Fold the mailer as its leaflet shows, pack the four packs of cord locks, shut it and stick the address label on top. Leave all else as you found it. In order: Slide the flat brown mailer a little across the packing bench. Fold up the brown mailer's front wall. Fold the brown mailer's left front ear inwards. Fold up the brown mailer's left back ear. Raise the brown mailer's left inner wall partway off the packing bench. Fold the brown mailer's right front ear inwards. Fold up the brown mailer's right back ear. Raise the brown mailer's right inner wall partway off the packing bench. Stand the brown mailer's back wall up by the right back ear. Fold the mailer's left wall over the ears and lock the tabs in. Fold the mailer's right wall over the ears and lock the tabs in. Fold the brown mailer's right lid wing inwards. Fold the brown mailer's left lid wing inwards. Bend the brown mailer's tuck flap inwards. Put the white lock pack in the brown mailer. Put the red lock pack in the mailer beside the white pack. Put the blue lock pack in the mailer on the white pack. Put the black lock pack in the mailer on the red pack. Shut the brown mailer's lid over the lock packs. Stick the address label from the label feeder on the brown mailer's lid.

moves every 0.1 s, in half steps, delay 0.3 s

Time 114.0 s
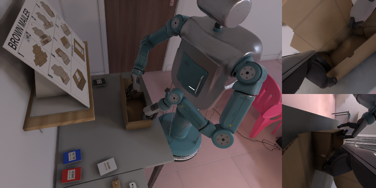C547 R496692425434572478537507408000t520539624i517550624m507545563e530659527 L529693384499600502598501521019t515476624i515429626m506455576e610668348

L501498485503536499500
L500498487498536499500t501502500i500500499
L500500489498536499500
L500500489498538499500t500501500m500500501
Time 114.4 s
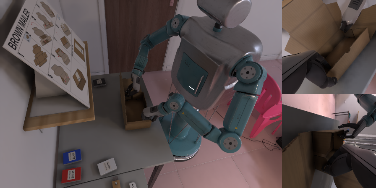C547 R496692425434572478537507408000t520539624i517550624m507545563e530659527 L530692382501600507600499495019t515476624i515429626m506456573e613664341

L500500489497538501500m499500502
L497502490497538501500i500502500
L495502490497538503500
L495504490499538504500t500499500i500501500
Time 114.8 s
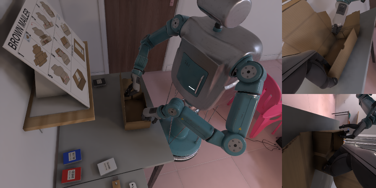C547 R496692426434572478537507408000t520539624i517550624m507545563e530659527 L530692380503600504595499469021t515478624i515427625m507457573e613659335

L495504492499536504500t500494499i500505499m500499500
L494504494499536504500t501493499i501506499m500499498
L491504495501538503500i501506499
Rt507525489i506474485 L491504497501538503500t500494499i501506499
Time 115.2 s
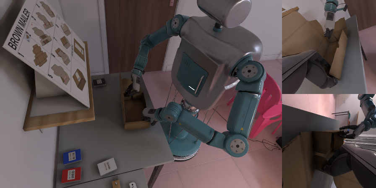C547 R496692426434572478537507408000t520539624i517550624m507545563e530659527 L529692379501600502583501444020t515477624i515427625m506457573e611655332

L490504498502538505500t499494499i500506499m500500499
L490504498502538505500t499492498i500506499m500500499
L490504498501538503500t500491498i501507499m500500499
L492502499500536500500t501490498i501507499m500500499
